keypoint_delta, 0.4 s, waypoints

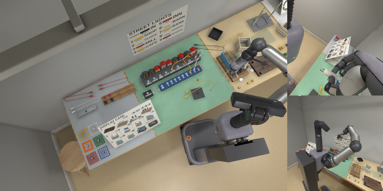R 415 1144 431, 9 96 -25, -94 0 -35, 2, tips 14 28 91, 16 45 92, 5 38 53, -8 36 47. Base. Camera 1687, -9 96 27, 100 9 0

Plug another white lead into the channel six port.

R506588512482505510490504517t501513494i503488492m500500500r500500500 B500500500
